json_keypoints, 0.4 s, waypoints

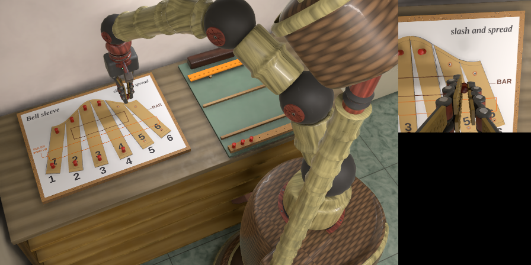R 682 150 100, -1 0 -100, -29 -96 1, 8. Base. Camera -182 636 1291, 42 -39 -82, -66 -75 3
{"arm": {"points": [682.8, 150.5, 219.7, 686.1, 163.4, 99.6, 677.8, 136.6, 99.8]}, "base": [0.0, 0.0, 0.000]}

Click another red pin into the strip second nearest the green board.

{"arm": {"points": [715.7, 172.7, 192.8, 719.1, 182.4, 72.8, 713.2, 163.2, 72.8]}, "base": [0.1, 0.1, 0.000]}
